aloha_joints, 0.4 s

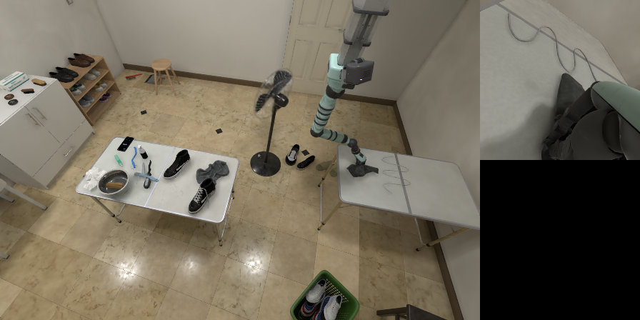R joints -103 -8 87 25 -39 7, -13 419 18, 2 7 -100, 29 96 7, 0, tips 14 43 125, 21 57 127, 5 58 124, -11 40 59, -27 38 54. Torso joints 345. Base. Camera 1332 -313 1563, -58 -13 -80, -24 97 1
[-1.801, -0.133, 1.513, 0.431, -0.688, 0.128, 0.00, 0.014, 0.043, 0.125, 0.021, 0.057, 0.127, 0.005, 0.058, 0.124, -0.011, 0.040, 0.059, -0.027, 0.038, 0.054, 0.345, 0.000, 0.000, 0.000]

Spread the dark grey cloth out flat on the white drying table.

[-1.836, -0.166, 1.630, 0.496, -0.778, 0.081, 0.00, 0.017, 0.063, 0.117, 0.020, 0.043, 0.121, 0.005, 0.051, 0.121, -0.011, 0.041, 0.057, -0.027, 0.039, 0.052, 0.345, 0.000, 0.000, 0.000]
